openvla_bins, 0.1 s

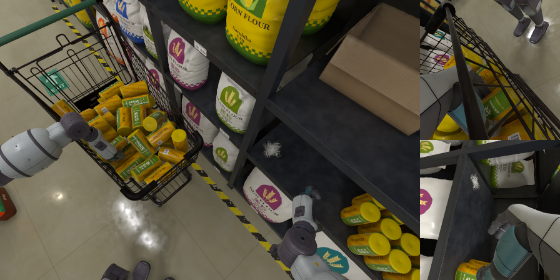R 383 258 782, 76 27 59, -4 -89 46, 80, tips 21 8 153, 30 108 155, 6 108 155. L -474 45 1048, -15 1 99, -71 -70 -10, 52, tips 21 -21 153, 30 -93 154, 6 -94 154. Base. Camera 1675, 2 -46 -89

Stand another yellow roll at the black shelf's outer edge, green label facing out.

109 115 125 129 123 130 172 128 128 128 128 128 128 128 128 128 128 128 128 128 128 128 80 128 128 128 128 128 128 128 128 128 128 128 128
